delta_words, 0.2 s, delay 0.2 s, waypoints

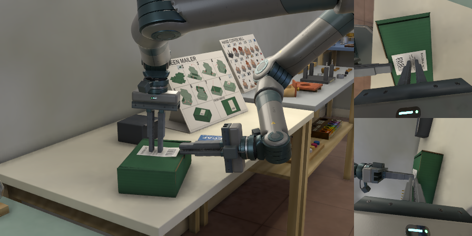R 15 413 1140, -94 11 31, 11 99 -2, 5. L -67 414 1157, -3 100 1, -98 -3 20, 14. Base. Camera 1278, 0 27 96, 100 2 0

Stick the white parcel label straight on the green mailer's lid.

R left 1 down 5 cw 1 open 4 L right 5 down 7 near 2 cw 1 open 74 B500500500
